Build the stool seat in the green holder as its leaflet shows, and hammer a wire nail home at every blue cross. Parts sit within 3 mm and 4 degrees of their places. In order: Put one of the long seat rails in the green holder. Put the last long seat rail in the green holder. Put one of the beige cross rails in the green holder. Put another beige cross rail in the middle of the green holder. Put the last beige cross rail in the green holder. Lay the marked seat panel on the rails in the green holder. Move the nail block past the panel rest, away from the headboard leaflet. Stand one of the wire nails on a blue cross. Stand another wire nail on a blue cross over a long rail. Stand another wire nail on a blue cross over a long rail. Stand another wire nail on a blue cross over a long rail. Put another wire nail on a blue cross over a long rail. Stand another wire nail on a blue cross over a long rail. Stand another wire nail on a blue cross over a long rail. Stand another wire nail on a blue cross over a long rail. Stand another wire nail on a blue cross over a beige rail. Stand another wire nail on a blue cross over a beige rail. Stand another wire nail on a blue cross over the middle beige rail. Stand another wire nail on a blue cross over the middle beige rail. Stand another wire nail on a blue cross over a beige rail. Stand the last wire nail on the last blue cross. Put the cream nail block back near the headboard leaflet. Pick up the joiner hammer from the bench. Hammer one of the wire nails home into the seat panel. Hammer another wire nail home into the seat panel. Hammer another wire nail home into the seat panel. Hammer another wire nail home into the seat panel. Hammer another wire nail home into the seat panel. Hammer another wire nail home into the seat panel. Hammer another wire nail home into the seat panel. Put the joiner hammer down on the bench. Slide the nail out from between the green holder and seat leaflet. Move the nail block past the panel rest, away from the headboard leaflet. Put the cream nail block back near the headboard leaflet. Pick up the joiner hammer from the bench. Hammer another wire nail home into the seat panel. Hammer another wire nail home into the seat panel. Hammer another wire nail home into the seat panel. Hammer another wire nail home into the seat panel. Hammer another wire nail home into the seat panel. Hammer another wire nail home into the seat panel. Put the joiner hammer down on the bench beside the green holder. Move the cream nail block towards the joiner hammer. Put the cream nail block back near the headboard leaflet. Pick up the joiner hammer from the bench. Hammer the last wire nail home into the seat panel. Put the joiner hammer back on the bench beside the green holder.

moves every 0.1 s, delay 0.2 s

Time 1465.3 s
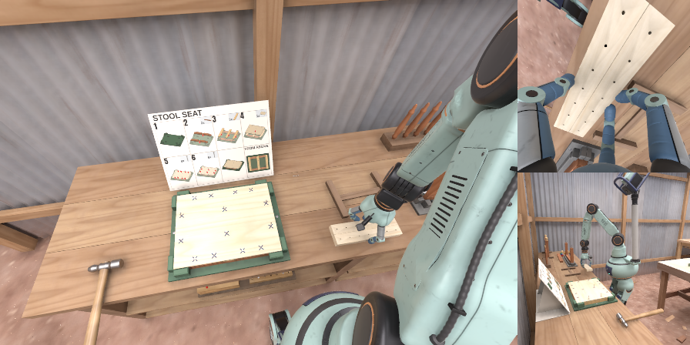C554 R586672326500600500483500598052t500446647i514520642m487520642e573526306 E490554

hold
R500500500
hold
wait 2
R499509500
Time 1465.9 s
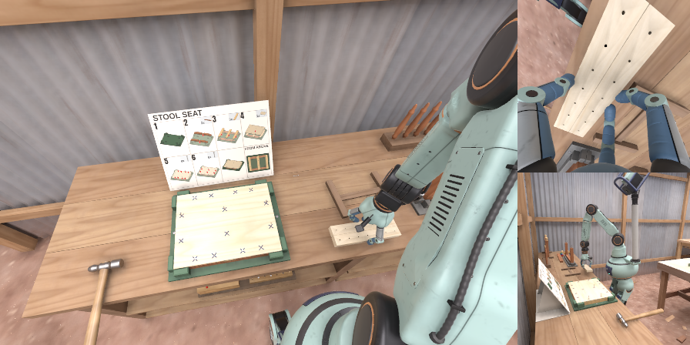C554 R586673326500600500483500598052t500446647i514520642m487520642e574526307 E490554

R499518500
R499521500
R499518501
R499511500
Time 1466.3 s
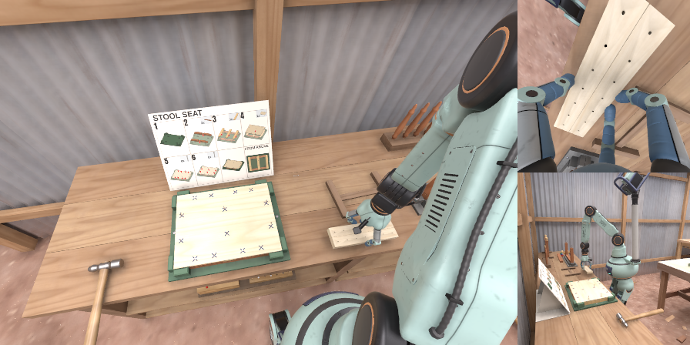C554 R586677326500600500483500598052t500446647i514520642m487520642e575530310 E490554

hold
hold
hold
R500500500
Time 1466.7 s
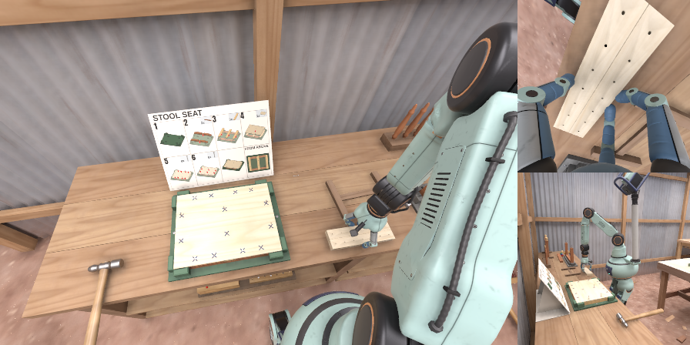C554 R585683326500600500483500598052t500446647i514520642m487520642e576534314 E490554

R500502500
R500505499
R500506500
R500505500
